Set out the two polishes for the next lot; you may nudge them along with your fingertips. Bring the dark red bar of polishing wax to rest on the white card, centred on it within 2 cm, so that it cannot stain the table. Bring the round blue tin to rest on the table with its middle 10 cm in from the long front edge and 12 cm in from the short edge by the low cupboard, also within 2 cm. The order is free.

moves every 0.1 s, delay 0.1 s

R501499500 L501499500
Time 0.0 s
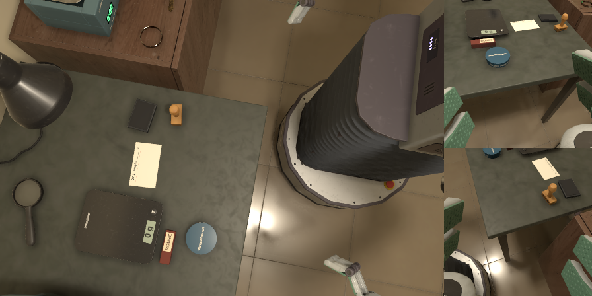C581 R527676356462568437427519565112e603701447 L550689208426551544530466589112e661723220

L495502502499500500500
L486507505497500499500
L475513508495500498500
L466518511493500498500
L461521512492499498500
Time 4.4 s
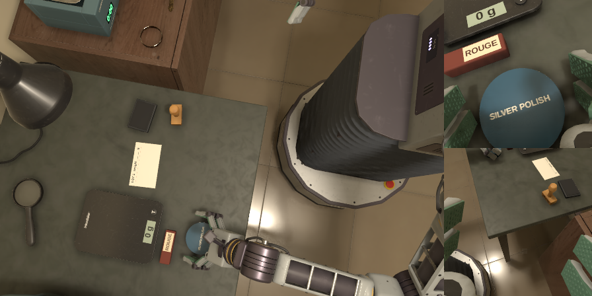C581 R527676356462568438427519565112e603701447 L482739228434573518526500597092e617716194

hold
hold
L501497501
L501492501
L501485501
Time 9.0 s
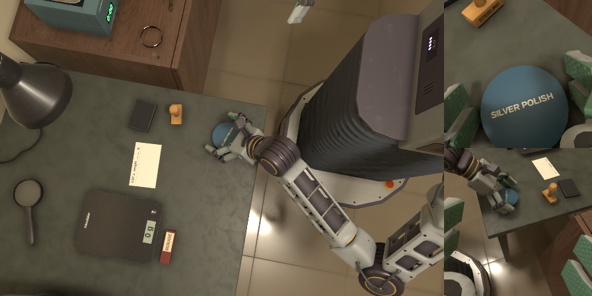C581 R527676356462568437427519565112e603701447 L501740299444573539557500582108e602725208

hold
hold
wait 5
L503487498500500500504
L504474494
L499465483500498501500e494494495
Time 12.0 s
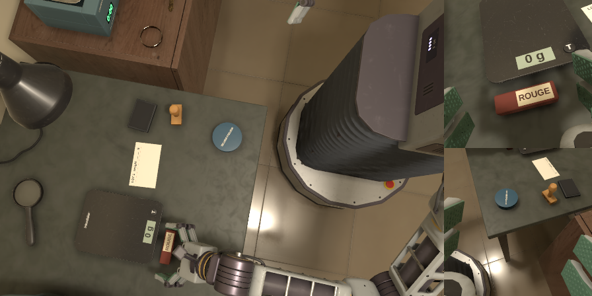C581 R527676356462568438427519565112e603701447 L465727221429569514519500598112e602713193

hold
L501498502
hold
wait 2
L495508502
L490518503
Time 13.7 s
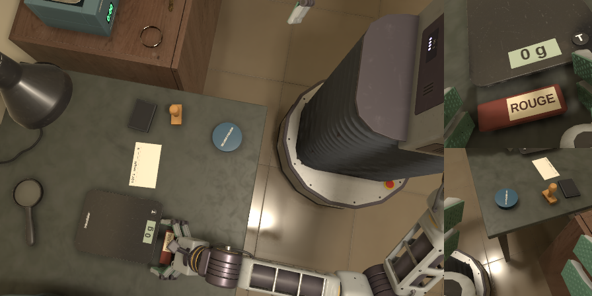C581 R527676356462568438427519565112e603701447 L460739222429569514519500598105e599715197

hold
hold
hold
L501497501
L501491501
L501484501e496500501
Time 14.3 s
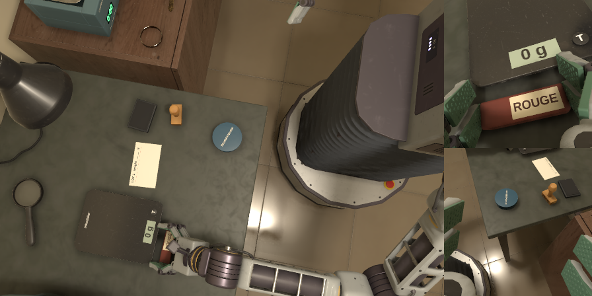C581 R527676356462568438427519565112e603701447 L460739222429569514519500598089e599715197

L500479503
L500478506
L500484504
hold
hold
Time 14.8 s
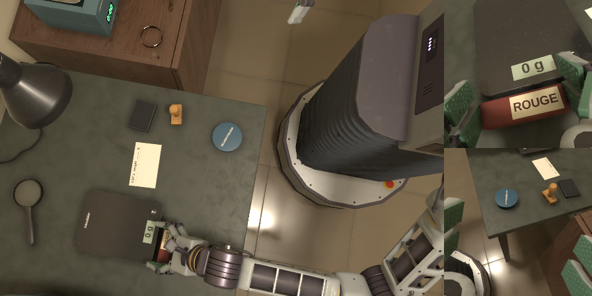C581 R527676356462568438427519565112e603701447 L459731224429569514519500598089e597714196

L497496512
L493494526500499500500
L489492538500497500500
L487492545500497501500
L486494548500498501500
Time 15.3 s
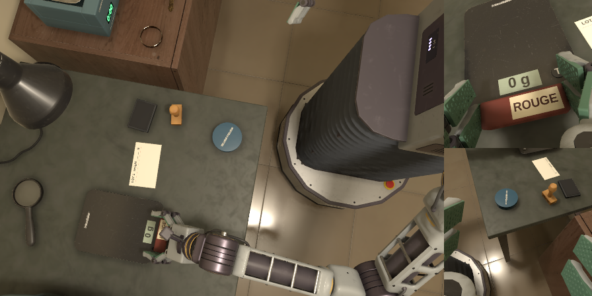C581 R527676356462568438427519565112e603701447 L455729235428569512517500599089e589717202

L486496548500498501500e473510531
L486497548500498500500e473510534
L486498548501498500500
L486498548500497500500
L486499547500497501500e473494521
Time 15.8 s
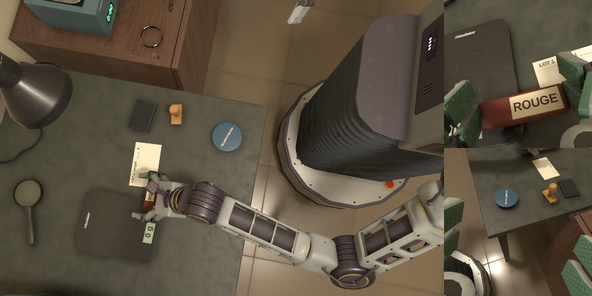C581 R527676356462568438427519565112e603701447 L447729260428569509513500599089e575721219

L488504542e475487509
L490511533500499501500e479486503
L494518521e487490500
L498520510e495496500
L501516502
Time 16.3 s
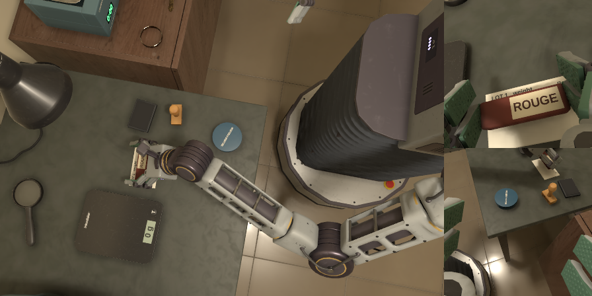C581 R527676356462568438427519565112e603701447 L441735278427568506509501600089e567716221

L502510500
L501503500
hold
hold
L501500499500500500519
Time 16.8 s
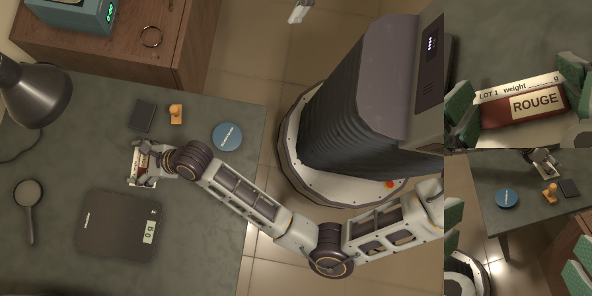C581 R527676356462568437427519565112e603701447 L441738279427568507510500600089e568716221

hold
hold
hold
L501498500
hold
L502492500
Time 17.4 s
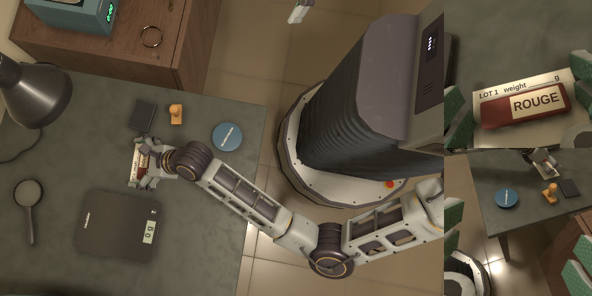C581 R527676356462568437427519565112e603701447 L441739278427568507510500600108e568716221

L505481500
L511468499500500500504
L519459499
L526456498
L531459497
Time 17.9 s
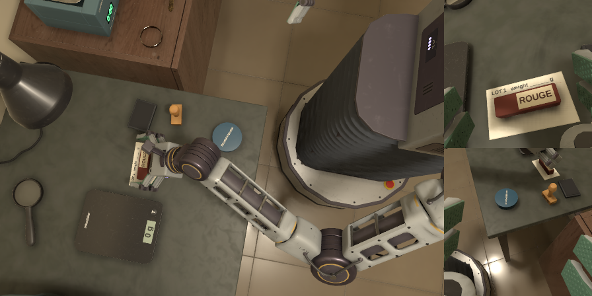C581 R527676356462568437426519565112e603701447 L449723278427568507510500600112e568714216

L531466497
L527473498
L518481498
L509490499
hold
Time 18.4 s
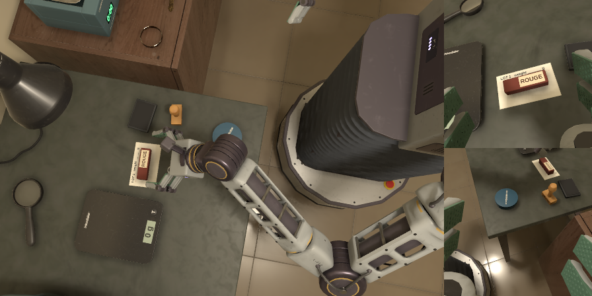C581 R527676356462568437427519565112e603701447 L460711277427568507510500600112e571712210

hold
hold
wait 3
L501499499
hold
hold
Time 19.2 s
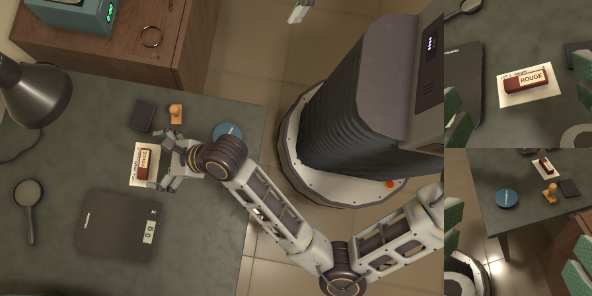C581 R527676356462568437427519565112e603701447 L460712276427568507510500600112e571712210

hold
hold
hold
hold
hold
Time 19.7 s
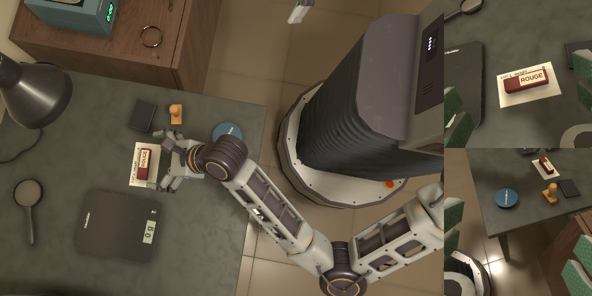C581 R527676356462568437427519565112e603701447 L460712276427568507510500600112e571712210

hold
hold
hold
hold
hold
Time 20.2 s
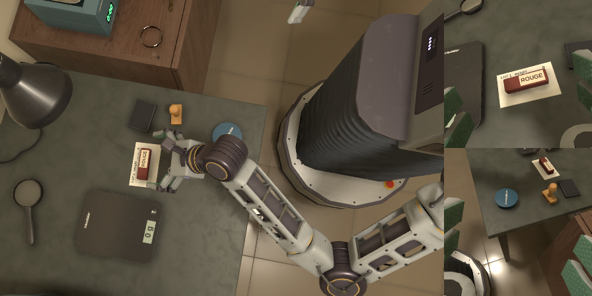C581 R527676356462568437427519565112e603701447 L460712276427568507510500600112e571712210

done
